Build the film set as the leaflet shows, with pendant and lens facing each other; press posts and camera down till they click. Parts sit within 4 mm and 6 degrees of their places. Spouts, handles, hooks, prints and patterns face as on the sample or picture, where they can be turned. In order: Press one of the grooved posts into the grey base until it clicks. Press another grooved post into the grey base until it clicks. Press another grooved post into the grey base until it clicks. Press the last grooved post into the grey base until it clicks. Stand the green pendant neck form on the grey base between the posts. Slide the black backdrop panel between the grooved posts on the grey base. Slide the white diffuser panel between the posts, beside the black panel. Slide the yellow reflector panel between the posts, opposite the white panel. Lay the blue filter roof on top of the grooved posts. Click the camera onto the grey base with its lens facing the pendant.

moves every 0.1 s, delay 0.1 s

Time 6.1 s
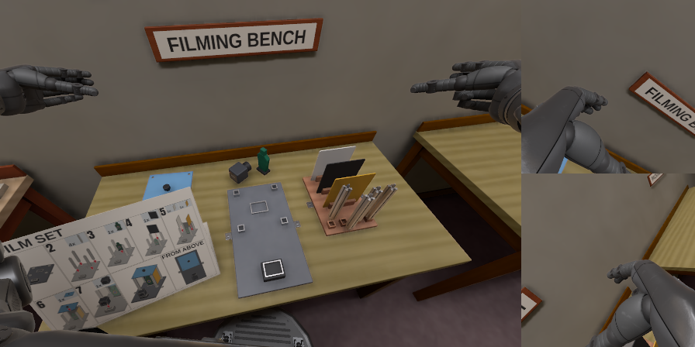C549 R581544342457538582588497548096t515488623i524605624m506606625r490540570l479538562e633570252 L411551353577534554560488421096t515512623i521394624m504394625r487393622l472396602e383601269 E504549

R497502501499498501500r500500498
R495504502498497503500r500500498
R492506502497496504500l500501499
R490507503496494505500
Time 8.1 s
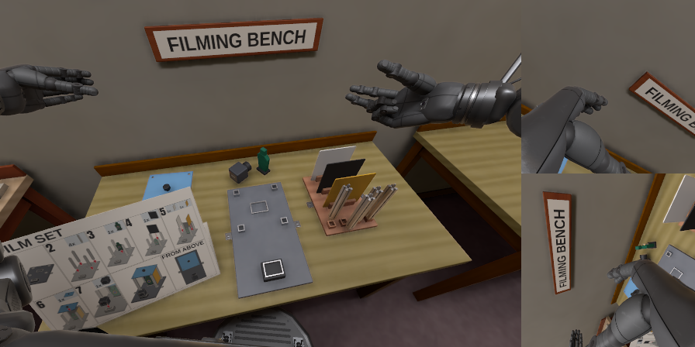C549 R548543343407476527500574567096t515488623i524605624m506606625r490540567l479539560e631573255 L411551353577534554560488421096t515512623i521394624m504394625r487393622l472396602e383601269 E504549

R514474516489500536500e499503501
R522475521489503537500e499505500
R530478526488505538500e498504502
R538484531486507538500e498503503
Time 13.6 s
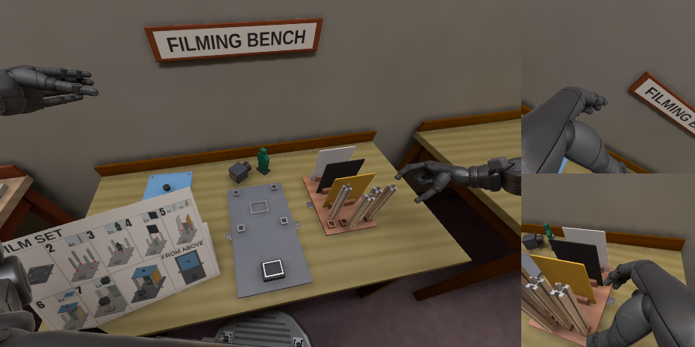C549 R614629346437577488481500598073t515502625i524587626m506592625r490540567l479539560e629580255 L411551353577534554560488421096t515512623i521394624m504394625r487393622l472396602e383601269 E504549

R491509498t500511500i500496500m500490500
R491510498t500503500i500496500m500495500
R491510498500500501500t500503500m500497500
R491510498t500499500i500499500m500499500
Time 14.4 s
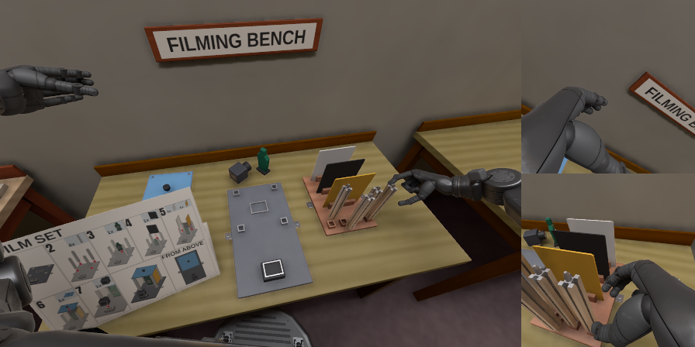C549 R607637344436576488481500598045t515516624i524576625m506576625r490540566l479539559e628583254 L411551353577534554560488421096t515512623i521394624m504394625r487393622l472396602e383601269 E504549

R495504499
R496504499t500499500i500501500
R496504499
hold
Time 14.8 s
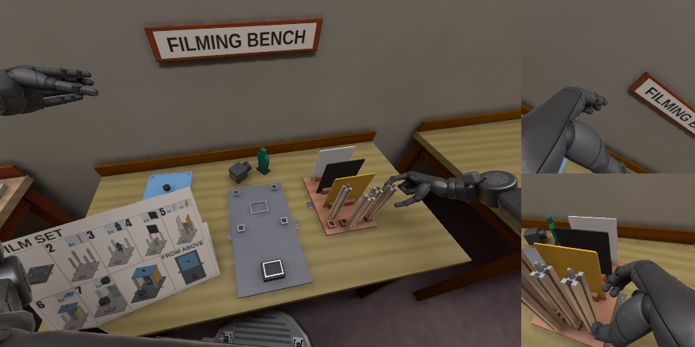C549 R606639344436576488481500598046t515516624i524577625m506577625r490540566l479539560e628584253 L411551353577534554560488421096t515512623i521394624m504394625r487393622l472396602e383601269 E504549

R499500499
R500499499501500500500
hold
R500499500
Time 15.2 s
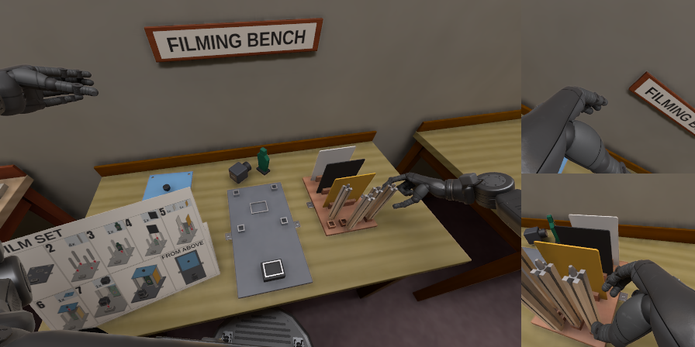C549 R605639344436576488481500598046t515516624i524577625m506577625r490540566l479539560e628585253 L411551353577534554560488421096t515512623i521394624m504394625r487393622l472396602e383601269 E504549

R499500500t500503500i500498500m500498500
R496504500t500505500i500495500m500496500
R492510499499500499500t500505500
R488515498t500505500i500496500m500496500
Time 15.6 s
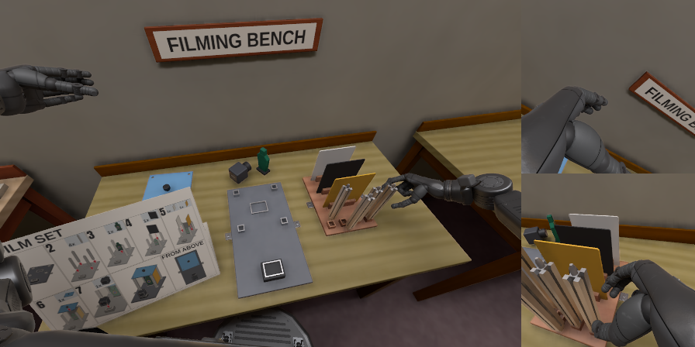C549 R604641344436576488481499598040t515519624i524574625m506574625r490540566l479539560e628585253 L411551353577534554560488421096t515512623i521394624m504394625r487393622l472396602e383601269 E504549

R485517497t500504500i500496500m500496500e498504498
R487515497t500504500i500496500m500496500e498505499
R490512498t500504500i500496500m500496500e498504499
R494507499t500504500i500496500m500496500
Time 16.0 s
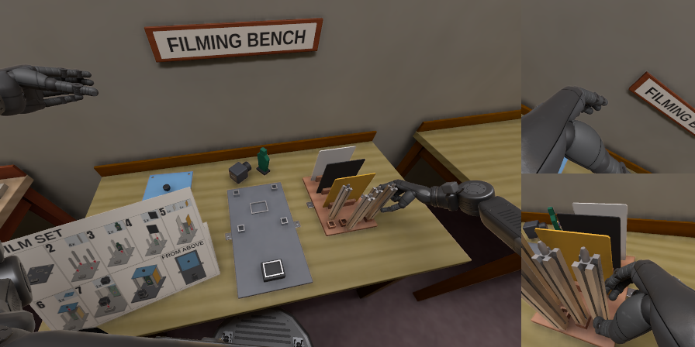C549 R599648343437577488481500598030t515524625i524569625m506569625r490540566l479539560e626588253 L411551353577534554560488421096t515512623i521394624m504394625r487393622l472396602e383601269 E504549

R497502499t500505500i500496500m500496500
Rt499500500i500496500m500496500
Ri500496500m500496500
Ri500496500m500496500
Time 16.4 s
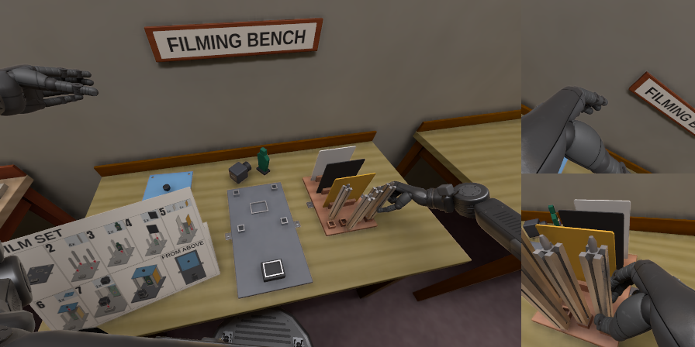C549 R598649343437577488481500598023t515526625i524564625m506564625r490540566l479539560e626588253 L411551353577534554560488421096t515512623i521394624m504394625r487393622l472396602e383601269 E504549

Rt500499500i500496500m500496500
Ri500496500m500496500
Ri500496500m500496500
Ri500495500m500496500
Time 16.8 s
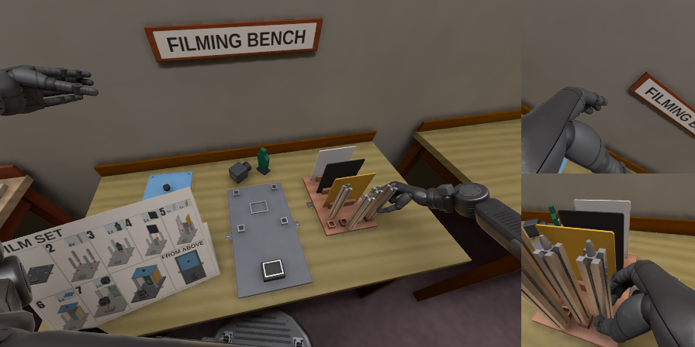C549 R598649343437577488481500598020t515525625i524559625m506560625r490540566l479539560e626588253 L411551353577534554560488421096t515512623i521394624m504394625r487393622l472396602e383601269 E504549

Ri500495500m500496500
Rt500503500i500499500m501500500
R500498500t501509498i499499499m500499499l500500499
R500494500t501514497i499497498m500498498r500500497l501500497
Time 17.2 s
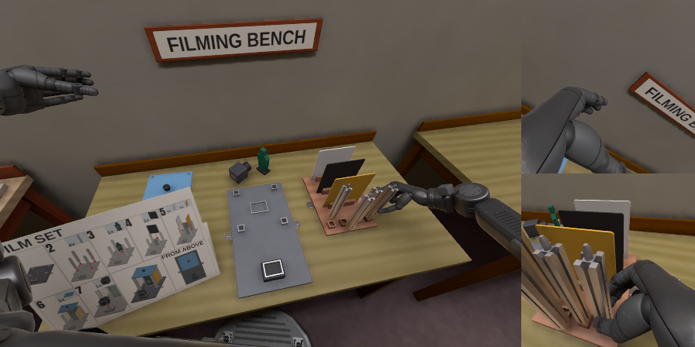C549 R598649343437577487481501598018t515525625i524558626m506559625r490540566l479539560e626588253 L411551353577534554560488421096t515512623i521394624m504394625r487393622l472396602e383601269 E504549

R500488499t501515496i498494497m499495497
R500480500t502513497m500494497r500500497
R500474500i499493498m500493497r500500497l501500497
R500476500
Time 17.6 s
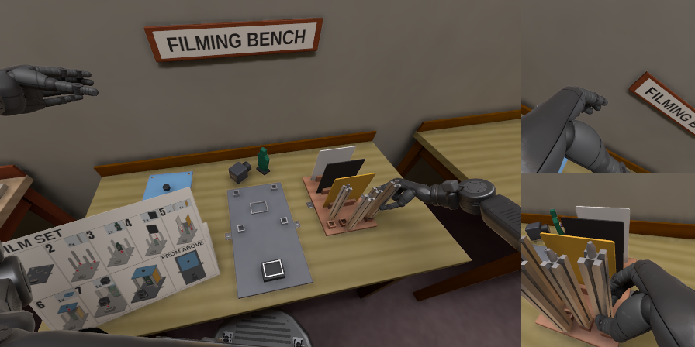C549 R598643343437577488481501598016t514527624i523558625m506559625r490540563l479539557e627586252 L411551353577534554560488421096t515512623i521394624m504394625r487393622l472396602e383601269 E504549

R499482499t502513497r500500497
Rm499494498r500500497l500500498
R500496500
Rr500501497l500500498
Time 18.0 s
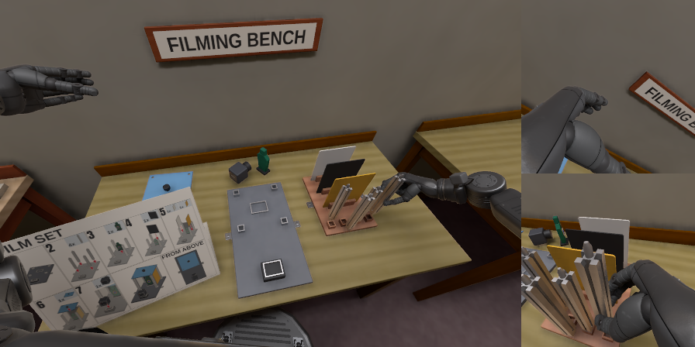C549 R598638343437577488481500598016t515527624i524558625m506558625r490540559l479539554e629582251 L411551353577534554560488421096t515512623i521394624m504394625r487393622l472396602e383601269 E504549

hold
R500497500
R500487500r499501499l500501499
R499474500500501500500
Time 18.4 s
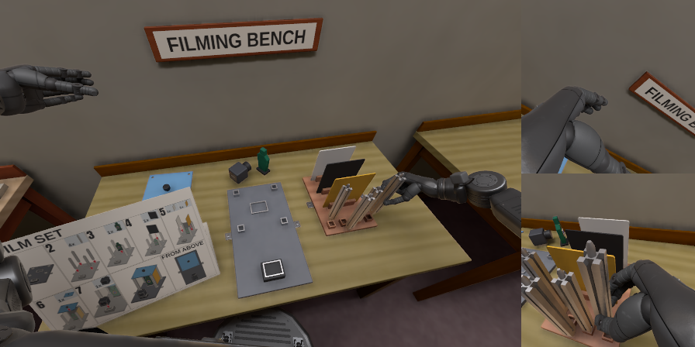C549 R598636343437577487481501598016t515527624i524558625m506558625r490541557l479539552e629582250 L411551353577534554560488421096t515512623i521394624m504394625r487393622l472396602e383601269 E504549

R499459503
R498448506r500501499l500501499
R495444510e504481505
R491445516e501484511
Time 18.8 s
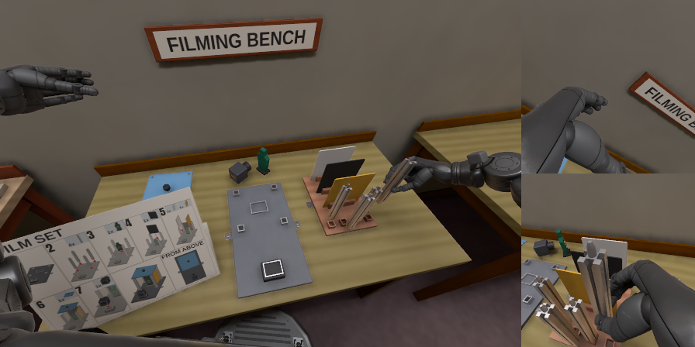C549 R597619345437577488482500598016t515527624i524558625m506558625r490542556l478541552e631577250 L411550353577534554560488421096t515512623i521394624m504394625r487393622l472396602e383601269 E504549

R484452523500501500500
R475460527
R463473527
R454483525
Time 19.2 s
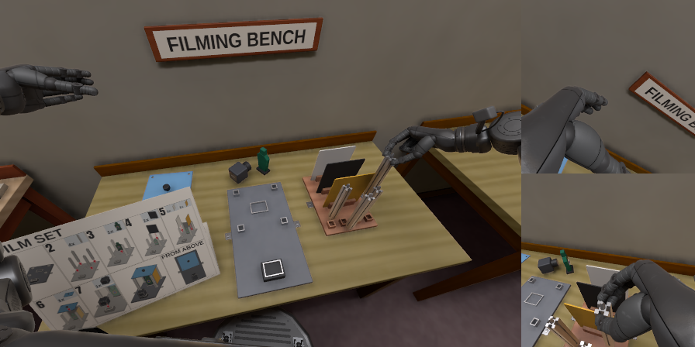C549 R589601355437577489483500599016t514527624i524558625m506558625r490542556l478541551e630572258 L411550353577534554560488421096t515512623i521394624m504394625r487393622l472396602e383600269 E504549

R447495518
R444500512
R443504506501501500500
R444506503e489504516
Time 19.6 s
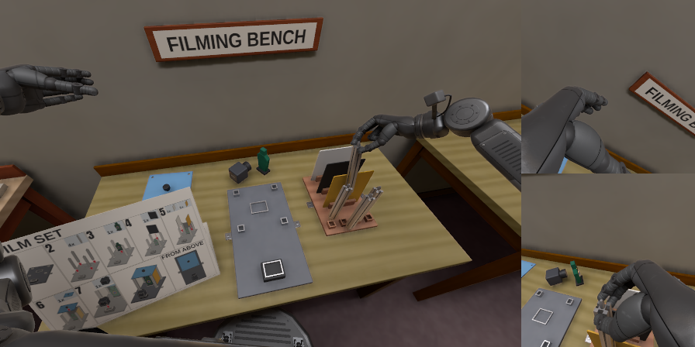C550 R567599362437577488483501599016t516527624i524558626m506557625r490542556l478541551e625575268 L411550353577534554560488421096t515512623i521394624m504394625r487393622l472396602e383600269 E504549

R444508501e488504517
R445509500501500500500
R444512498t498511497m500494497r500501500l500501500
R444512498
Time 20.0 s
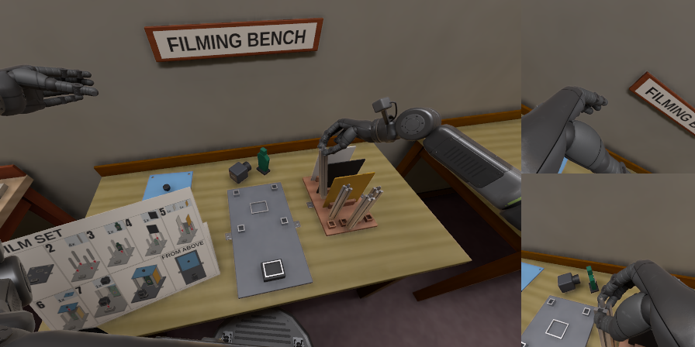C550 R541604363437577489483500599013t515529624i524555625m506559626r490542556l478541551e618578278 L411551353577534554560488421096t515512623i521394624m504394625r487393622l472396602e383600268 E504549

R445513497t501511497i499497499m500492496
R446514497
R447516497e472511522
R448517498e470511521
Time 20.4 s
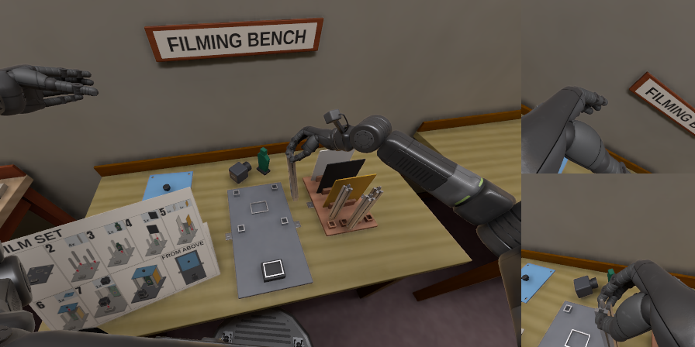C550 R520610362437577489483500599013t515528624i524555625m506559625r490543556l478542551e610582285 L411551353577534554560488421096t515512623i521394624m504394625r487393622l472396602e383600268 E504549

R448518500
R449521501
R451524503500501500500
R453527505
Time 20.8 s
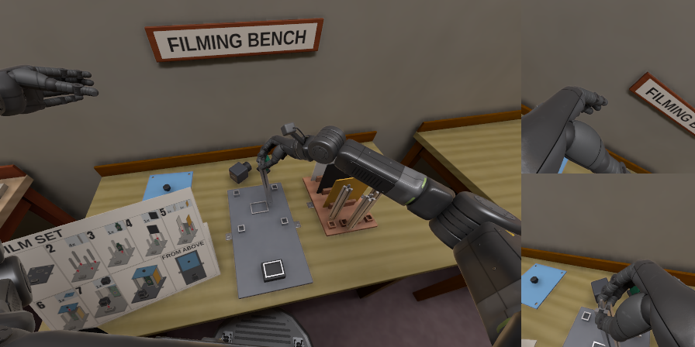C550 R496621363437577489483500599013t515528624i524555625m506559625r490543556l478542551e592590294 L411551353577534554560488421096t515512623i521394624m504394625r487393622l472396602e383601268 E504549

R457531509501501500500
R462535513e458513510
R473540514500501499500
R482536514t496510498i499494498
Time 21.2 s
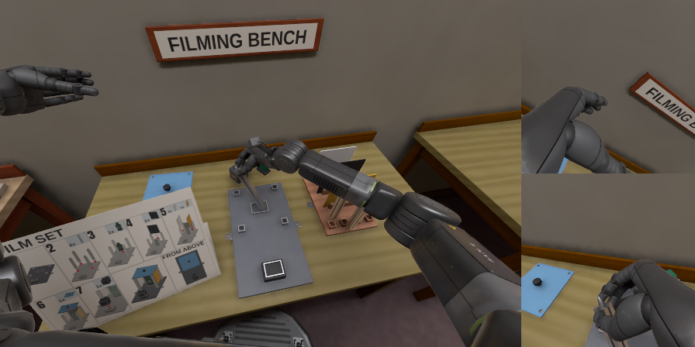C549 R480632368437577490484500599013t518529624i524557626m506557624r490543556l478542551e579595298 L412551353577534554560488421096t515512623i521394624m504394625r487393622l472396602e384600269 E504549

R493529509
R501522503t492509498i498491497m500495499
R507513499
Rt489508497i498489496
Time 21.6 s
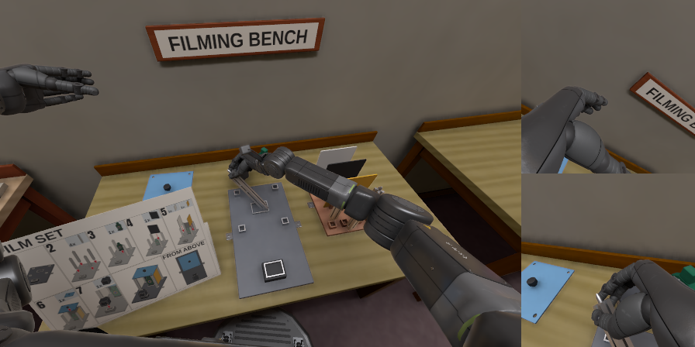C550 R475641371436577491484499599013t522531624i525561627m506557624r490543556l478542551e570597299 L412551353577534554560488421096t515512623i521394624m504394625r487393622l472396602e384600268 E504549

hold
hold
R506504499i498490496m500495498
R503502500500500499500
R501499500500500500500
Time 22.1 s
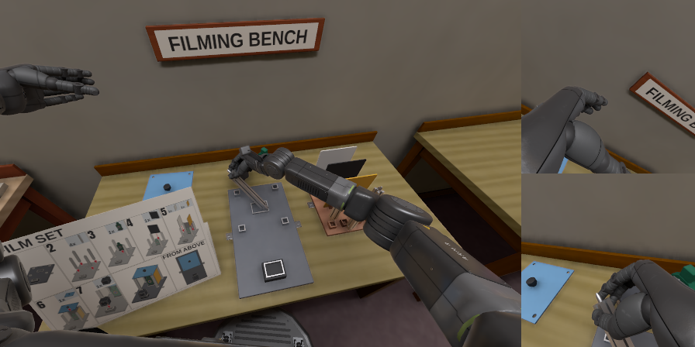C550 R475641371437577491485499599013t521531624i525560626m506557624r490543556l478542551e569598299 L412551353577534554560488421096t515512623i521394624m504394625r487393622l472396602e384600269 E504549

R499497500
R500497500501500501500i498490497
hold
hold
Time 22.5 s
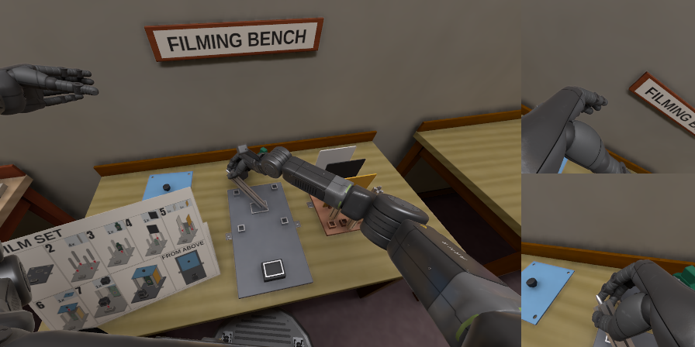C550 R474641372436577491485499599014t520529624i525559626m506556624r490543556l478542551e567598299 L412550353577534554560488421096t515512623i521394624m504394625r487393622l472396602e383600269 E504549

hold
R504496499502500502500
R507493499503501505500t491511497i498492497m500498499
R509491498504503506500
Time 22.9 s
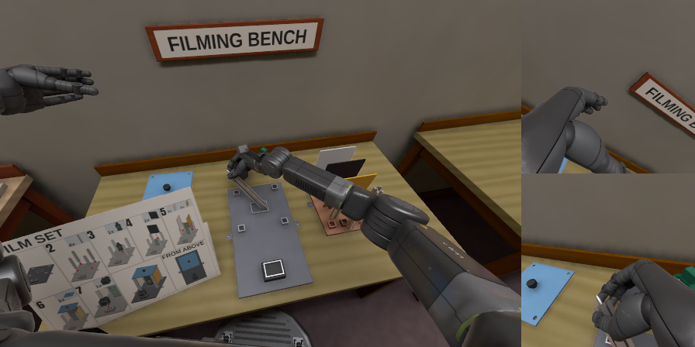C550 R474640372436576492485498599014t520529624i524558626m506556624r490543556l478542551e568598299 L412551353577534554560488421096t515512623i521394624m504394625r487393622l472396602e384600268 E504549

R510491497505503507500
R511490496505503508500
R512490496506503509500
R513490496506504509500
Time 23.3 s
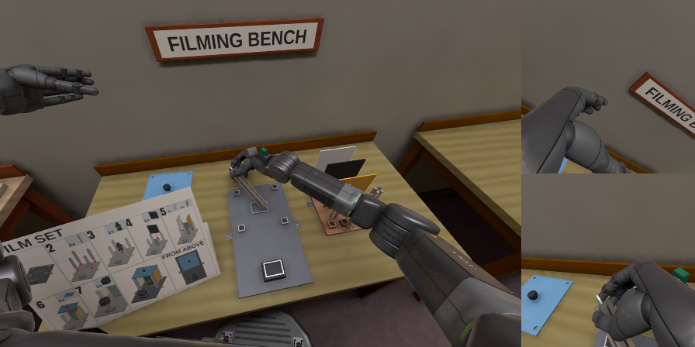C550 R478636371428569500491491599014t520529624i524559626m506556624r490543556l478542551e575604293 L412551353577534554560488421096t515512623i521394624m504394625r487393622l472396602e384600269 E504549

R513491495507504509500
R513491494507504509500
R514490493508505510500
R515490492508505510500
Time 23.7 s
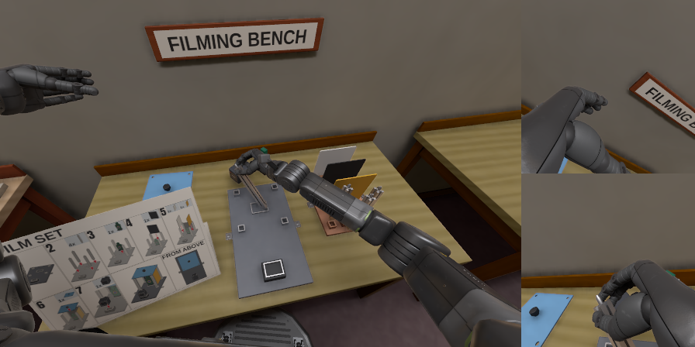C550 R483632370420559511499481598014t520529624i524559626m506556624r490543556l478542551e579612284 L412551353577534554560488421096t515512623i521394624m504394625r487393622l472396602e383600269 E504549

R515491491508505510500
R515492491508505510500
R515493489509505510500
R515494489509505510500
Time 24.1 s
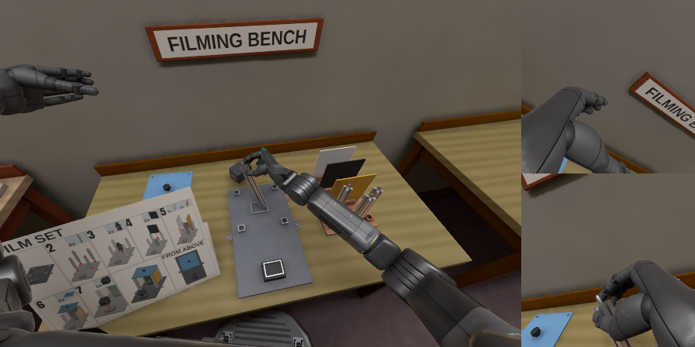C549 R489628367414546523510471595014t519529624i524559626m506556624r490543556l478542551e579621272 L412550353577534554560488421096t515512623i521394624m504394625r487393622l472396602e383600269 E504549

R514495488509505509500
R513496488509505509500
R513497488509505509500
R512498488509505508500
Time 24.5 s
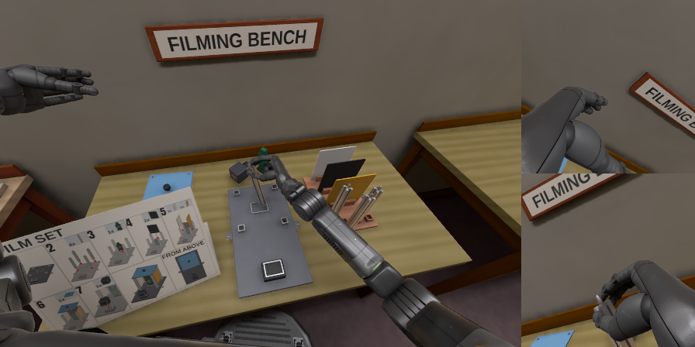C549 R494625363412533533520463591014t519529624i524558626m506557624r490543556l478542551e578626263 L412550353577534554560488421096t515512623i521394624m504394625r487393622l472396602e383600269 E504549

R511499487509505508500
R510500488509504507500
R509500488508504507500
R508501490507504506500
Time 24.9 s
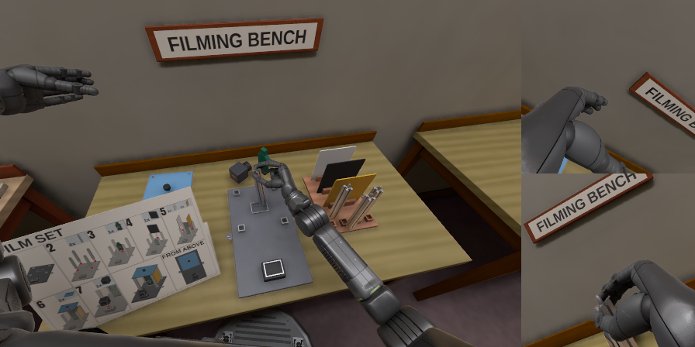C549 R499624358412518543531454583014t518529624i524558626m506557624r490543556l478542551e573632250 L412550353577534554560488421096t515512623i521394624m504394625r487393622l472396602e383600269 E504549

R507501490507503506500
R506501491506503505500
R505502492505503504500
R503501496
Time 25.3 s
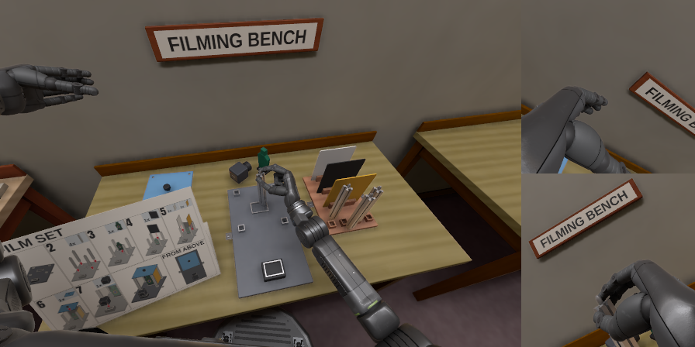C549 R501624354413508548538450578014t518529624i524558626m506557624r490543556l478542551e570633245 L412550353577534554560488421096t515512623i521394624m504394625r487393622l472396602e383600269 E504549

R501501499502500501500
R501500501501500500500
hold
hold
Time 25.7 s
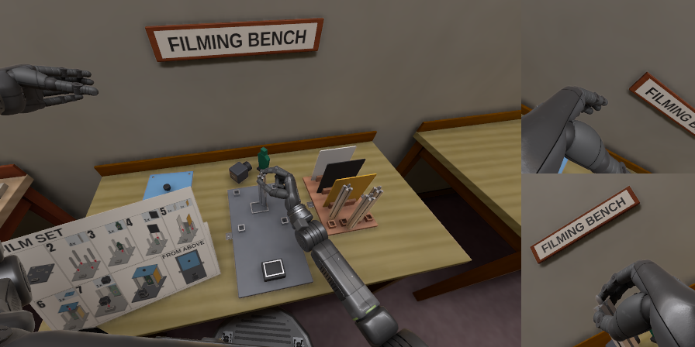C549 R502624353413505550540449576014t518529624i524558626m506557624r490543556l478542551e569634243 L412550353577534554560488421096t515512623i521394624m504394625r487393622l472396602e383600269 E504549

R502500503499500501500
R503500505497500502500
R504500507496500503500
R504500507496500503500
